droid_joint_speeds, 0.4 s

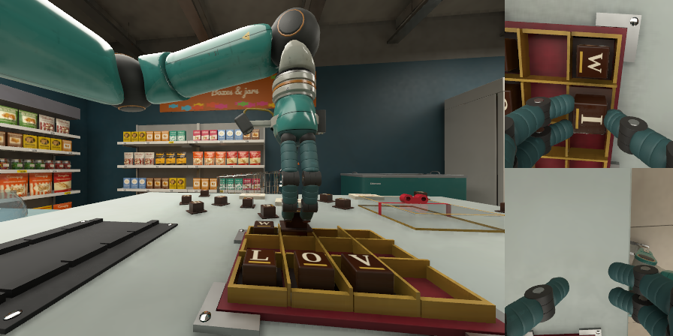R joints 108 92 -49 128 116 -102 -128, 378 -257 134, 1 0 -100, -97 -25 -1, 32, tips 0 -25 145, 12 24 146, -12 24 146. L joints 118 54 -69 115 -78 94 104, 417 57 56, -3 -1 -100, 97 26 -3, 23, tips 0 20 145, 12 -19 146, -12 -19 146. Torso joints 364. Base. Head 20 0. Camera 177 31 109, 94 35 0, 35 -94 0

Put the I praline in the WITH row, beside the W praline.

[0.00, 0.00, 0.00, 0.00, 0.00, 0.00, 0.00, 0.75, 0.000, 0.000, 0.000, 0.000, 0.000, 0.000, 0.000, 0.000, 0.000, -0.05, -0.01, -0.03, 0.02, -0.06, -0.04, 0.01, 0.94, 0.000, 0.000, 0.000, 0.000, 0.000, 0.000, 0.000, 0.000, 0.000, 0.000, 0.000, 0.000, 0.000, 0.00, 0.00]
